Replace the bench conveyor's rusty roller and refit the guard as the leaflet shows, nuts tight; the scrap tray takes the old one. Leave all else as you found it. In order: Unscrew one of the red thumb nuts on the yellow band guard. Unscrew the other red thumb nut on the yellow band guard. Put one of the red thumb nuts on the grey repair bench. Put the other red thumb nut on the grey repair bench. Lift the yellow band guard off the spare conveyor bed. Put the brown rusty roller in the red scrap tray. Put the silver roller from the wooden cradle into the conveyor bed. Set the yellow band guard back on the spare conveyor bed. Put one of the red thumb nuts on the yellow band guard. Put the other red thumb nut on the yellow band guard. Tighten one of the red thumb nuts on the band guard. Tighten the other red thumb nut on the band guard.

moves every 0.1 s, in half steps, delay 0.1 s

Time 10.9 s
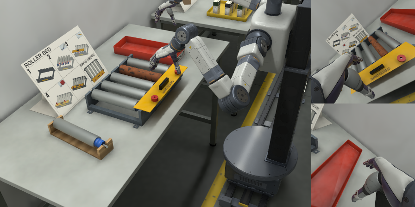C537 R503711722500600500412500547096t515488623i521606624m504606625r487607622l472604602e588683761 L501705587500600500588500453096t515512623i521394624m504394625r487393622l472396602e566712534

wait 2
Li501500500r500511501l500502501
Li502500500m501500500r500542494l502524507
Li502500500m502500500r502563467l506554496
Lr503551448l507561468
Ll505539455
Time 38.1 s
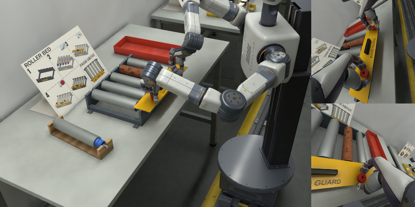C537 R514728620499600500464500593034t515522625i524571625m506572626r490540566l479539559e536658674 L486729567500600500496500400034t515478624i524429626m506429626r490459566l479461560e555701516

R500500500501598497500t500505500i500495500m500494500 L499500503500600500500t500496500i500506500m500506500
R498502501501560497500t499505500i500495500m500499500 L499500503499562498500t500496500i500501499m500501499
R500500500500522500500t502521494i499491498m500490496r500500499l500500499 L502500499497522499500t499500500i500502499m500501499
Rt505539483i497483494m499481491r500500497l501500497 Lt501478494i498512497m500510496r500500499l500500499
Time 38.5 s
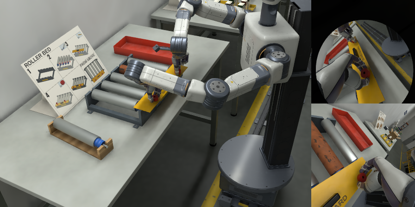C537 R514728620500600500510500600025t515526625i524566625m506567626r490540566l479539559e533666671 L486729567500600501451501413028t516475625i524432625m506433625r490459566l479461560e546699527

Lt504463484i497521493m499519492r500500497l501500497
R501500502500488500500t503533487m499482493r500500497l501501497 L500500500497490499500t505462483i497521493m499520491
R503500501500450500500i498484495r500500497l501501497 L502500499498450501500t504465484i498519493m499518492r499500497
R503500501500410500500t502532487e517456525 L502500499498410501500t503469488i498518495m500515494r499500497l501500497e561510421
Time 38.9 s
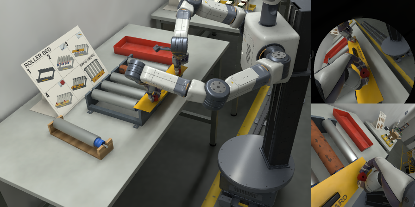C537 R514729620500600500495500600023t517528624i523565625m506566625r490540562l479540555e533665672 L486729567500600500465500406023t516472624i524434625m505435625r490459563l479461557e549700523

R502500499500392500500t501528490i499488496m500486495r500500497l500500498e536424530 L503498498500394500500t503473490i498516495m501513495
R501500502500390500500t499523492i499490497m500488496r500501497l500500498e531434545 L502498499500392500500t503474490i497515495r500500497
R501500502500392500500t499518495i499492498m500490497l500500498e508476569 L502500499501392502500t504476491i498513495m501512495r500499497l500500498
R499500503500394500500t498514496i499495498m500493497r500501498l500501498 L500500500501394502500t505480494i498511497m500510496l500500498
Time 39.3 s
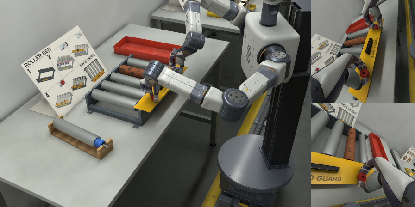C537 R514729620500600500425500566023t517527625i524565625m506566626r490541558l479540553e538654682 L487729567500600499541499409023t513472624i524434625m506434625r490459559l479461554e563700508

R499500503500398500500t498512497i499496499m500494498r500501498 L500500500501398502500t505483495i498510497m500509497r500499497l500499498
R499500503500402500500t497511497i499497499m500495498 L502500499500402500500t505485496i498509498r500499498
R499500503500402500500t498515496i499495499m500494498r500501499l500501499 L502500499500402500500l500499499
R499500503498404501500t499522494i499492498m500491497r500502499l500501500 L501500502498404501500t504482495i498511497m499511496r500499499l500499499
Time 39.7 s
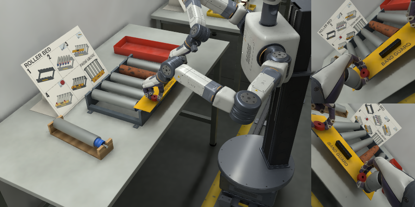C537 R514729620501600500400501498025t517526625i524565625m506566625r490542557l478541551e537657701 L487729567500600500592500461024t515473624i524434625m506434625r490458557l479460552e569697503

R499500503498404501500t499526492i498490497m500489496 L501500502498404501500t504475491i497515495m499513494r500499499e471496521
R498500504498406501500i498489497m500488496 L500500500499404498500t504472490i497516495m499515494l500499499
R497500502500406500500t499517495i499493498m500491497 L500500500499404498500t503480494i498512497m500510496l500499500
R497500502500410500500t500505499i500498499m500497499 L500498500497408499500t501494499i500503500m500503500l500500501
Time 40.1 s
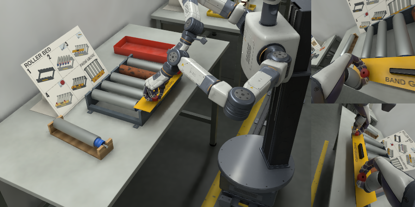C537 R515728620500600501419501441023t517527625i524565625m506566626r490543556l478542551e538663715 L487729567500600501598500521023t516473624i524434625m505435625r490457556l478459551e565696507

R497500502497414499500t500498500i500501500m500501500r500499500 L500500500497416499500t500501500i500498500m501498501l500501501
R497500502497448499500t500496500i500503500m500503500e501528522 L500500500497448499500t500503500i500496500m500496500
R497500502497512499500t499495500i500505500m500505500 L498500501497510499500t500505500i500495500m500494500e504498495
R499500498500562500500t498495500i500506500m500506500r500499504l500499501e504464479 L499500498500562500500t500504500i500496500
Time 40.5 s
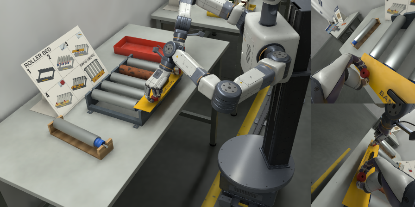C537 R514729621500600500449501414031t517523625i524569625m506569626r490542556l478542551e539670723 L486729568500600500581500558031t516476624i524430626m506431625r490457556l478460552e556695515

R502498496500582500500t498498500i499505500m500504500l501498505 L502498496500584500500r500501501
R501500497500590500500i499502500r500499507l500499504 L503500498500592500500r500500503l501501504
R497500499500598500500m500500499l500499503 L498500501500598500500m501500500r500501504l501501503e551512457
R499500498501600502500i500499500m500499500r500499505l500500502 L497500499500600500500r500502507l501502503
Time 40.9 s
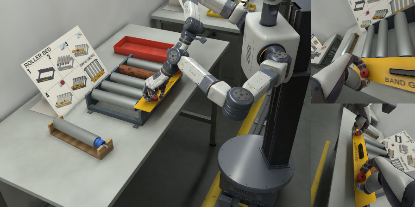C537 R514729620501600500411501455037t516521625i524573625m506573626r490541562l478540555e539664716 L487729567501600499600499505036t515478624i524428626m506428625r490458558l478460554e564697508

R499500498501600502500r500500502 L501500497501600502500l500500504
R500500500501598502500r500500502l500500502 L501500497503598501500r500501505l500500504
R500500500502598499500 L497498499503598501500r500500502
R500502500502600499500l500500502 L497498502503602501500r500500502
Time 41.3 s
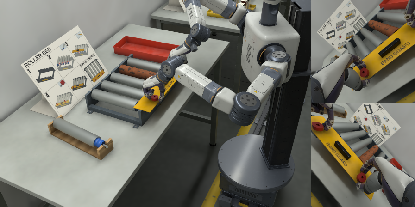C537 R514728620500600499406500535036t515521625i524572625m506572626r490541566l478540558e537656692 L487728567500600499572499431036t515479624i524428626m506428625r490460565l478461559e568701504

R500502500502602499500l501499502 L498500501501604502500l501500501
R500500500502606499500e500510419 L498500501500606500500e442504552
R502500499501610497500t500505500i500497500m500496500 L498502501500608500500t500497500i499505500m500504500
R501500497499610498500t500506500i500495500m500494500e481550451 L498500501500610500500t500496500i499506500m500505500
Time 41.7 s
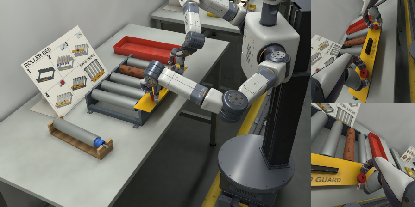C537 R514728620500600499458500591035t515522625i524572625m506571626r491541566l479539560e536658675 L487729567500600500503500400034t515478624i524428626m506429625r490460566l479461559e556702515

R500502500502604499500t500506500m500494500 L500500500500606500500t500496500i500506500m500505500
R499504503502534499500t500505499i500495500m500499499e486532492 L498500501499538498500t500496500i500505499m500501499
R500500500500450500500t500506499i500498500m500497499e505484516 L502500499497452499500i500501499e531502461
R503498498500402500500t503527491i499490497m500488495r500500498l500501498e526440529 L505498497498402501500t500485496i499508497m500507497r500500499l500500499
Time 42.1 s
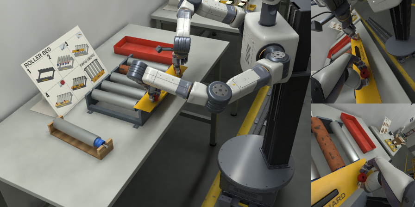C537 R514729620500600500490500600027t515525625i524566625m506568625r491541566l479539560e533665672 L486729567500600500468500405027t515475624i524433626m506433625r490460566l479461559e548701524

R504498500500390500500t505542481i498482493m499480491r500500497l501500497e527440542 L503498498500390500500t504467487i497519494m499517493r500500497l500500498
R501500502500390500500t504543478i497480492m499477489l501500497 L500498500500390500500t507454474i496528489m498527487l500500497
R500498504500392500500t502539481i497481493m499478490r499500497l501500497 L498498501501392502500t508455475r500500497
R500498504500396500500t499537483i497483494m500480492r499500497 L500498500501396502500t507456476r500500497l501499497
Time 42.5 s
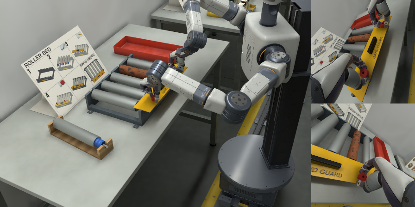C537 R514729620500600500417500556021t521529624i524564624m506566625r490540563l479539556e537655685 L486729567501600500553499415021t512471623i528437625m513433624r490460563l479461557e565702506

R499498503500400500500t497534485i498485495m500483493l500500498 L500498500501400502500t510459480i492520492m493523490r500500497
R499498503500402500500t495528489i498489497m500486495r500500497l500500498e507512595 L500498500498402501500t512466485i492516494m493521492r500500497l501499498e515474489
R499498503498400501500t493523492i498492498m499489496l500500498 L500498500498400501500t513473490i493512496m493517494r500500497l500500498e493488504
R498498504498398501500t492517495i498495499m499492497r500501497l500501498 L499500498500400500500t510481494i496511497m496513496l500500498
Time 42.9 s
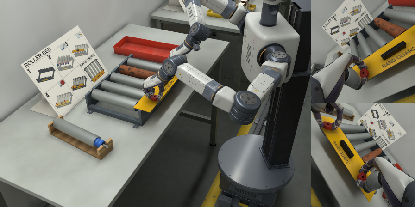C537 R515729620501600500401501487022t520529624i524565625m506566625r490540559l479539554e538658704 L487729567501600500596499472023t516472624i525434626m507433625r491460560l479460554e568698504

R498500504498398501500t492512496i499496499m500493498r500501497l500501498 L500500500500400500500t505490497i497508498m498508497r500499497l500500498
R498500504499402503500t494509497i500498499m500495498r500500498e514534575 L500500500498402501500t500495499i499505499m500504499r500500498
R496500505498410501500t499504499i500499500m500498499r500500501l500499500 L499500503498410501500t498498500i500503500m500501500r499500500l500499500
R495498503498416501500t502500500i500501500m500501500l500499501 L500500500497418499500t498500500i501500500m501498500r500501502l500500501
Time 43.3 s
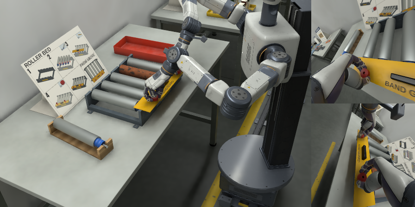C537 R515729620501600501433501426025t517527624i524566625m506567626r490541557l478540552e539666720 L487728567499600501591500542025t519474624i524433626m506434625r490460557l479460552e559697511

R494498501498434501500t502498500i500503500m500502500r500500502 L498500501497436499500t499501500i500497500m500497500e459480545
R497500502498492501500t500496500i500505500m500504500 L498500501497494499500t499503499i500495499m500495499e498478504
R500500500498550501500t497494500i500507500m500505500r500500502l501500502e504474486 L500500500500550500500t499506499i499493499m500493500r500500503l500500502e532492468
R504498495500578500500t496495500i499507500r500498503l501500505 L504500495502580499500t498505499i499496499m500495500r500500504
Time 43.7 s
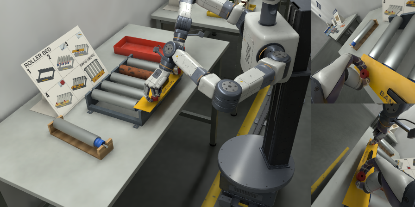C537 R514729621500600500440500420033t519523625i524571625m506571626r490541559l478539553e539668722 L486728567500600499586500550034t518477624i524428625m506429625r491461560l479460553e558694513

R502498496500588500500t497498500i500501500r500498503 L503500498502592499500t497502500i499499500m500499500r500500503l500500504
R497500499500594500500t498500500r500499503 L500500500500596500500m500501500r500500502
R497500499500598500500t499501500l500500502e495452411 L498500501501598502500r500500502l500500503
R499500498501600502500t499501500i500499500r500500502l500500502 L500500500501602502500
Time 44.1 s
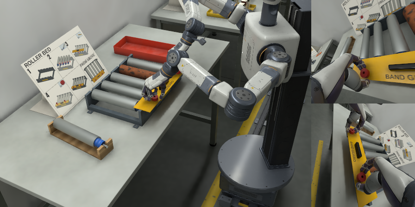C537 R514729620501600499403501476037t516521625i524573625m506573626r490539563l479539558e538659708 L487729567501600499599499483037t515480624i523427625m506428625r491461563l479460557e567697505

R501498497503600501500r500500502 L501498497503602501500r499500502
R500500500502600499500r500501501 L499498498503602501500r499499502l500501502
R500502500502602499500r500501501 L497500502503602501500l500501501
R500502500502604499500r500501501e500496405 L498500504501604502500
